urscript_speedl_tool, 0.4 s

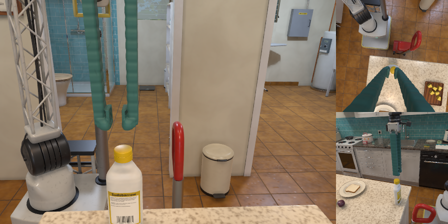R -101 205 505, 1 100 -1, 100 -1 5, 20. Camera 1401, 1 36 93, 100 -2 0

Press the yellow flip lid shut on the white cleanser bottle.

speedl(in_tool([0.078, -0.063, -0.102, -0.01, 0.00, 0.00]), a=5)
rq_move(150)
